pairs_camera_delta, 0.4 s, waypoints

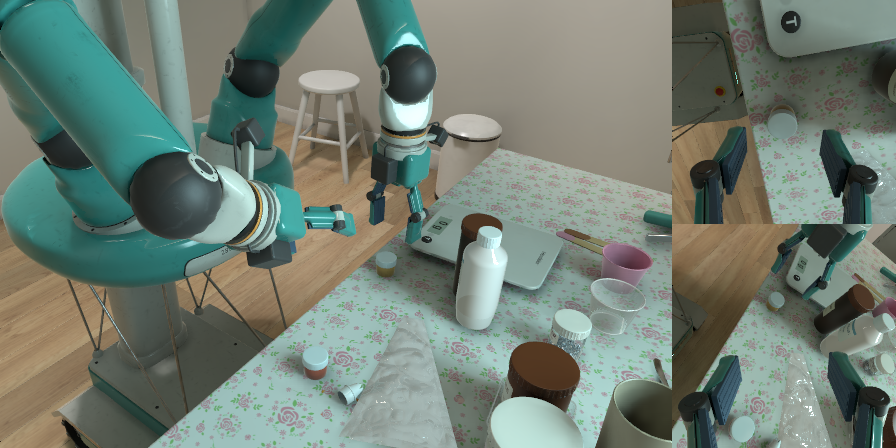R -23 12 662, 46 15 87, 87 -28 -41, 70. L 90 1 860, -2 84 54, 71 39 -59, 60. Camera 543, 2 -85 -53

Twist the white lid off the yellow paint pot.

R: position x=+3 y=+1 z=+9 rotation rx=+3.9 ry=+1.7 rz=+1.3 | L: position x=-1 y=+4 z=+2 rotation rx=-0.2 ry=+4.9 rz=+3.0
